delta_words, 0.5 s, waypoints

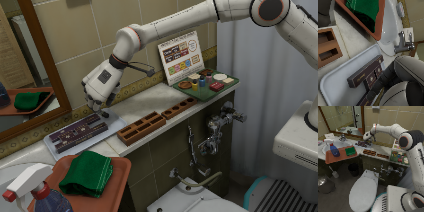R -273 502 794, -32 84 44, -64 15 -76, 13, tips 22 41 175, 23 90 177, 9 62 105, -14 57 92, -30 55 84. Base. Camera 577, -6 55 83, 99 12 0

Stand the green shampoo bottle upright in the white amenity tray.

R right 1 down 22 away 18 tipaway 4 ccw 5 tipleft 1 open 5t500497501i498504501m500500501r500500501l500500501 B500500500
